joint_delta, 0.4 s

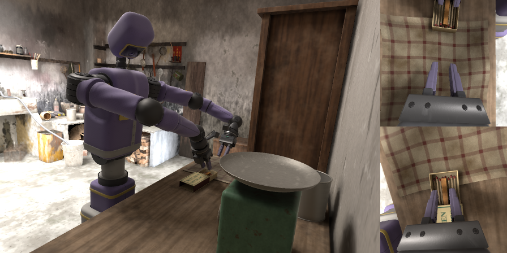R joints 85 -7 -112 72 -91 36 -5, 345 181 57, 5 51 -86, 99 -11 0, 20. L joints 75 62 -94 51 132 -82 62, 358 320 73, -7 -61 -79, -99 11 0, 20. Torso joints 347. Camera 711 -637 396, -48 86 -20, 87 49 6

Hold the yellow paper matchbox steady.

R512536489555466473534540 L493505500528498521513500
